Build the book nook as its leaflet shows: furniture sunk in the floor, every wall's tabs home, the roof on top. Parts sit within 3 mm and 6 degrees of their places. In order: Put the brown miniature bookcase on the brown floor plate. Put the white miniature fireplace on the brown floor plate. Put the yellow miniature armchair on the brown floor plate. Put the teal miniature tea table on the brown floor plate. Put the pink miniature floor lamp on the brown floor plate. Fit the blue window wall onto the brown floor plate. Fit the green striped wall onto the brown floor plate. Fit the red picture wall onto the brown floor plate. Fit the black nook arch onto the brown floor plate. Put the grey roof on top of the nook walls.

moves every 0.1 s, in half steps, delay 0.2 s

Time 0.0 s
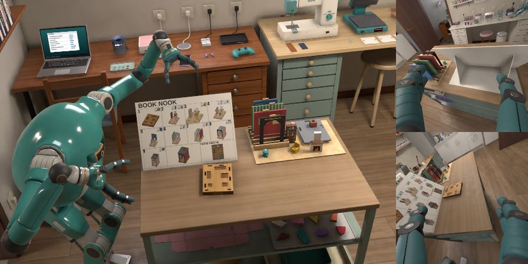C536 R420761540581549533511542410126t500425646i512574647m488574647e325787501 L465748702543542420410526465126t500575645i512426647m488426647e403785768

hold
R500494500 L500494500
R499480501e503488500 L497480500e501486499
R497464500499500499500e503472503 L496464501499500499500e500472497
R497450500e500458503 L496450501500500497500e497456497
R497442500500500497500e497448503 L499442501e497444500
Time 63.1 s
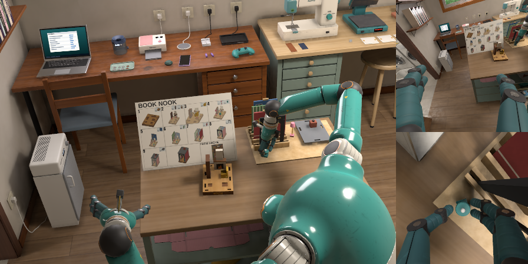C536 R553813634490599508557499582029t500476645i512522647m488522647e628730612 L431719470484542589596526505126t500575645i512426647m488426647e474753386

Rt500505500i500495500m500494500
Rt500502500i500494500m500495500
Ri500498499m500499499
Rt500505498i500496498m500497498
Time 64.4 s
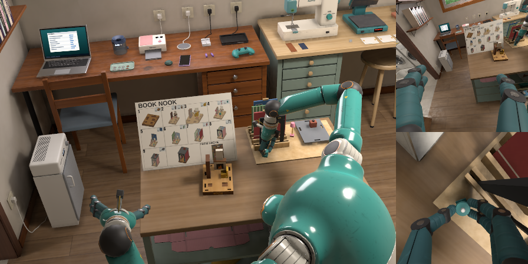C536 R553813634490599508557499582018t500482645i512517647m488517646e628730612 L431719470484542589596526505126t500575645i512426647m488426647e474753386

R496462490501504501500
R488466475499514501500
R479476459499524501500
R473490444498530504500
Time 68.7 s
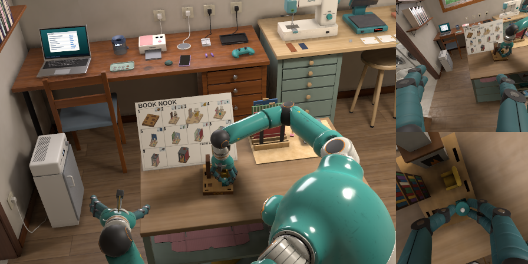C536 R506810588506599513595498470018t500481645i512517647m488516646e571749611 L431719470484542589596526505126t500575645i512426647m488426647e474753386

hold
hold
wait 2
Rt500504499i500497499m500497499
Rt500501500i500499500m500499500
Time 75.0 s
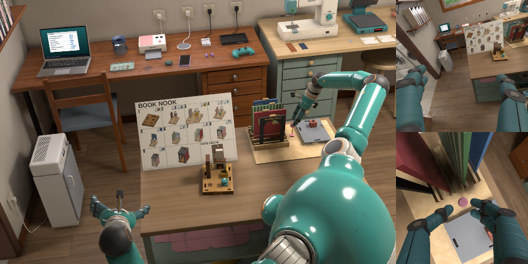C536 R591799666465593511530500595031t500475646i512524646m488523647e645716599 L431719470484542589596526505126t500575645i512426647m488426647e474753386

R494520503
R496514501
hold
hold
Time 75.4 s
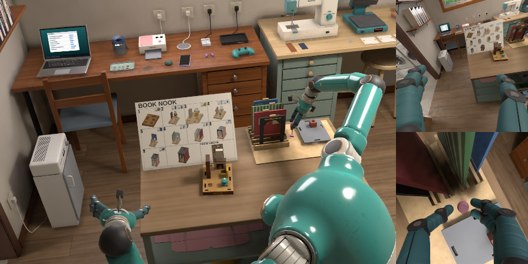C536 R589804667466594511530500595031t500475646i512524646m488523647e643718601 L431719470484542589596526504126t500575645i512426647m488426647e474753386

Rt500504500i500496500m500495500
Rt500505500m500494500
Rt500505500i500496500m500494500
Rt500505500i500496500m500494500
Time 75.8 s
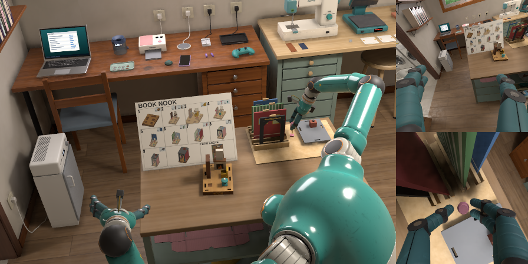C536 R589804667466594511530500595027t500477646i512522646m488521647e643718601 L431719470484542589596526505126t500575645i512426647m488426647e474753386

Rt500505500i500496500m500494500
Rt500505500i500496500m500494500
Rt500505500i500496500m500494499
Rt500501499i500499500m500498499
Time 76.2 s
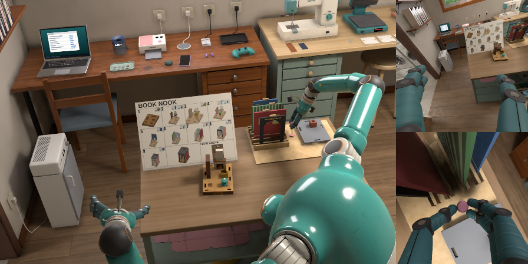C536 R589804667466594511530500595016t500483646i512517646m488515647e643718601 L431719470484542589596526505126t500575645i512426647m488426647e474753386

Rt500505498i500497499m500496498
Rt500509496i500494498m500493497
Rt500512495i500492497m500492497
hold
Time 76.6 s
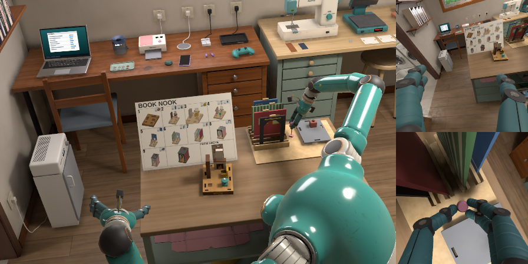C536 R589804667466594511530500595013t500484646i512517647m488512646e643718601 L431719470484542589596526505126t500575645i512426647m488426647e474753386

Ri500490496
hold
Rm500496499
hold
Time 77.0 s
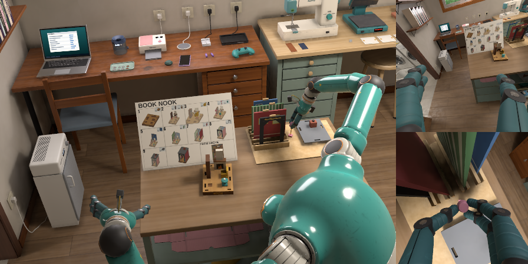C536 R589804667466594511530500595010t500486645i512516646m488510646e643718601 L431719470484542589596526505126t500575645i512426647m488426647e474753386

R500494500
R500484500
R500466494
R498454483500502500500
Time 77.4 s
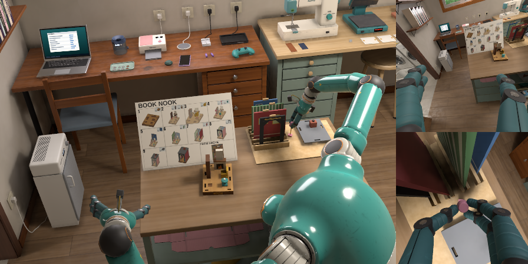C536 R589803667466594511530500595010t500486645i512516646m488510646e643718601 L431719470484542589596526504126t500575645i512426647m488426647e474753386

R496454457500506500500e534482466
R495458429497508500500
R493464409497510500500
R490466400497510500500
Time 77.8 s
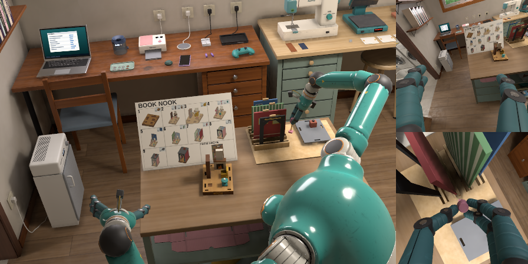C536 R588794661467594512533500594010t500486645i512516646m488510646e647715597 L431720470484542589596526504126t500575645i512426647m488426647e474753386

R480474399497512500500
R467478405497516500500e520478463
R445486420496522498500e502488490
R425494430493528498500e482496519
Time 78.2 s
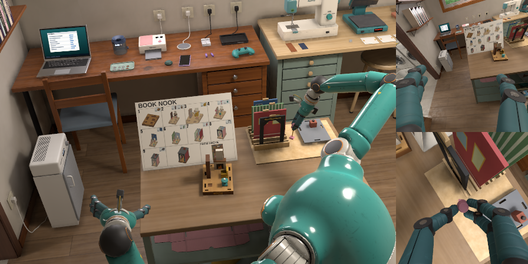C536 R585787640468594514541501591010t500486645i512516646m488510646e656708585 L431719470484542589596527505126t500575645i512426647m488426647e474753386

R411500435492532500500e466506542
R406500439493534501500e455518555
R404500439493534501500e443534568
R405502441493534501500
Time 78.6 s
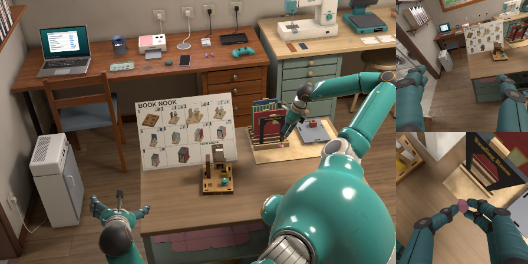C536 R568786625472595517559503580010t500486645i512516646m488510646e653707587 L431719470484542589596527505126t500575645i512426647m488426647e474753386

R405500441493534501500
R405502441493534501500
R405502441496534501500
R404502439496536501500
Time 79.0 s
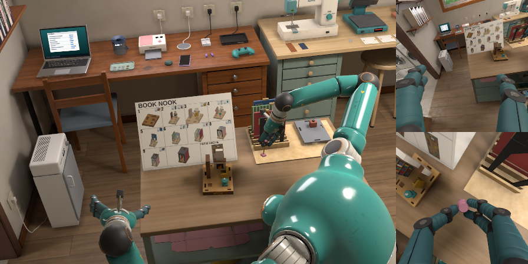C536 R548786612477595519577506563010t500486645i512516646m488510646e638716603 L431719470484542589596527505126t500575645i512426647m488426647e474753386

R404500439494536503500e362552539
R405500441494534503500e363540522
R405502441494534503500e362534507
R406504442494534503500
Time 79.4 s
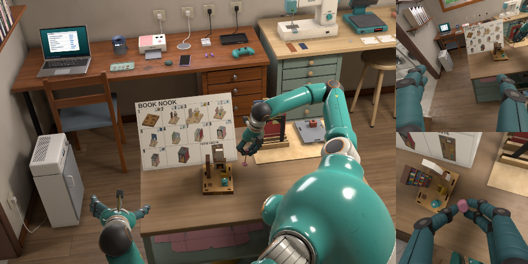C536 R527786599481596522591509541010t500486645i512516646m488510646e611730615 L431719470484542589596527505126t500575645i512426647m488426647e474753386

R407502449496534504500
R410508461496532504500i500489495m500497499
R417520489496530504500
R427532515496528504500
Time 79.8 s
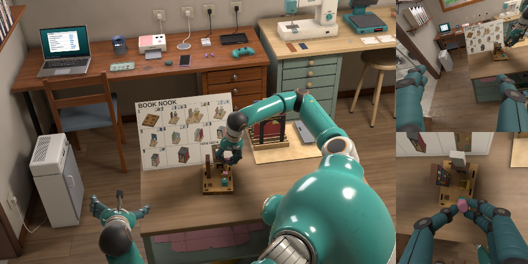C536 R507786588485596523598512517010t500486645i512516646m488510646e583736615 L431719470484542589596526505126t500575645i512426647m488426647e474753386

R447540525498520504500
R469542520500510503500
R488534511500504503500
R498522504
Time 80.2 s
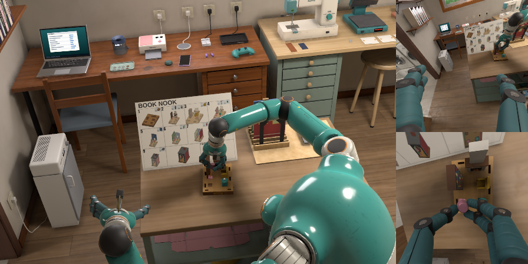C536 R493794590487596523599514499010t500486645i512516646m488510646e568741610 L431719470484542589596526505126t500575645i512426647m488426647e474753386

R501510501
hold
hold
hold
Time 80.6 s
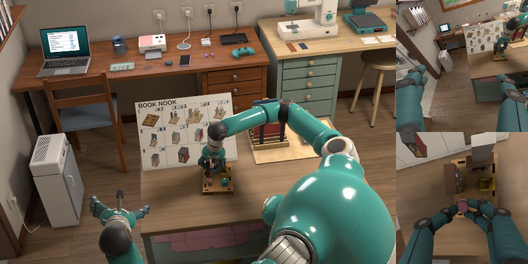C536 R493798591486596523599515498010t500486645i512516646m488510646e568744610 L431719470484542589596526505126t500575645i512426647m488426647e474753386

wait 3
R500502497494492497500
R499506496490482495500
R500508497487480495500
R502508496487480495500
R500506497
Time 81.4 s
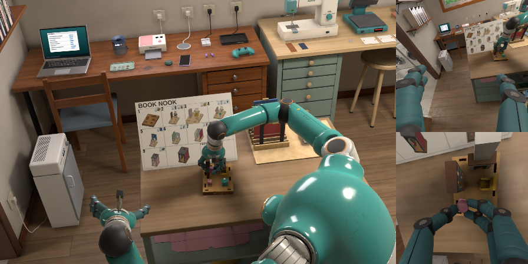C536 R493798590487597519599513503010t500486645i512516646m488510646e569744610 L431719470484542589596526505126t500575645i512426647m488426647e474753386

R500506500499496499500
hold
R500504500504500496500
R496504496510500488500
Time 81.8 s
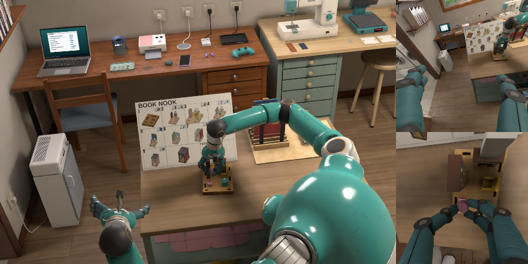C536 R493800590488598512599511512010t500486645i512516646m488510646e570745611 L431719470484542589596526505126t500575645i512426647m488426647e474753386

R489504488516500482500
R486502485519500480500
R488504487518500484500
R492504494510500491500
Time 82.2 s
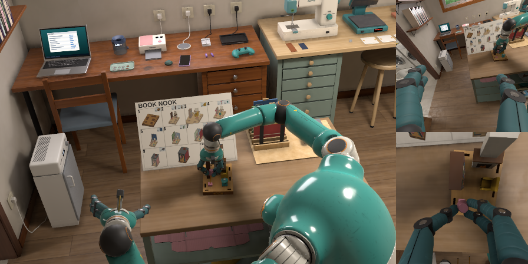C536 R492800589495598519599503513010t500486645i512516646m488510646e564745608 L431719470484542589596527505126t500575645i512426647m488426647e474753386

R497504497
R500502500
hold
hold
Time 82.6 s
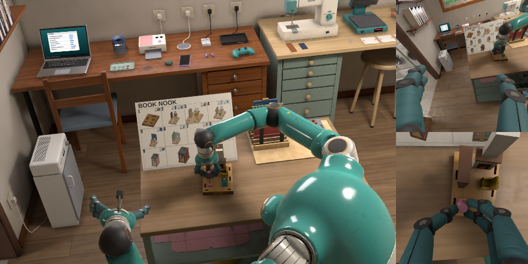C536 R490801587503596527599493512010t500486645i512516646m488510646e556744604 L431719470484542589596526505126t500575645i512426647m488426647e474753386

hold
Rt500509497m500498500
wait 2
Rt500505498i500494498m500499499
Rt500500499i500499500m500500499
Rt500498500i500501500m500502500
Rt500497500i500503500m500503500
Rt500497500i500504500m500504500
Rt500494500i500506500m500510500
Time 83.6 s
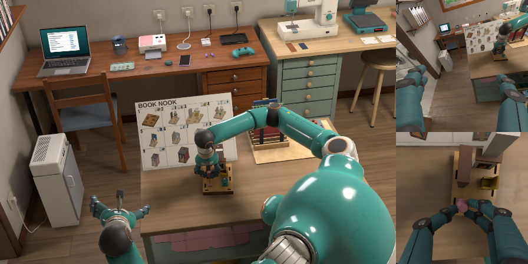C536 R490801587503596527599493512013t500484645i512518646m488511646e556744604 L431720470484542589596526504126t500575645i512426647m488426647e474753386

Ri500504500
Ri500501501m500507501
hold
hold
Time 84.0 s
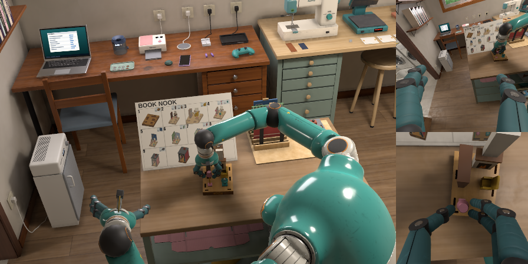C536 R490801587503596527599493512026t500478645i512523646m488520646e556744604 L431719470484542589596526505126t500575645i512426647m488426647e474753386

Ri500499500
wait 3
R499496499
R499488496
R500476494
R502464493
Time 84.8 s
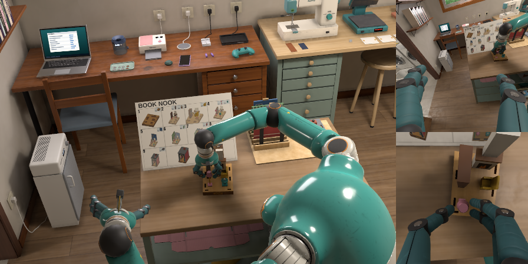C536 R490801587503596527599493512027t500478645i512522647m488522647e556744604 L431719470484542589596526505126t500575645i512426647m488426647e474753386

R508452500501494499500t500504501i500495500m500495500
R518440514501488499500e522448512
R533438533500480500500t500504500i500495500e547440525
R546444550501474501500t500503499i500497499m500497499e569452534
